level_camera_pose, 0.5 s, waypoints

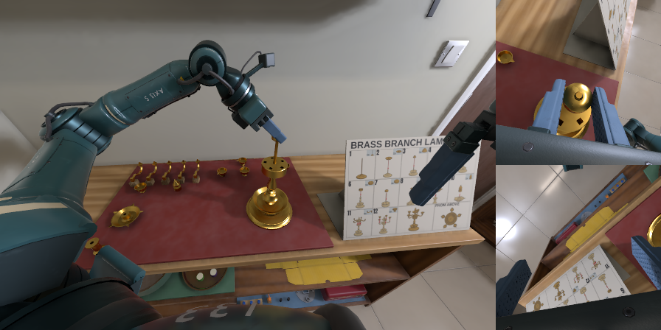R 260 145 110, 0 100 0, -90 0 44, 110. L 73 184 368, 68 72 14, 20 0 -98, 30. Base. Head 26 37. Camera 488, 0 60 80, 100 0 0
R565536277500600500410500544110 L518546342568572514520500402030 B500500500 E500500

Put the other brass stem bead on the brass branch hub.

L518551342568572514520500402000
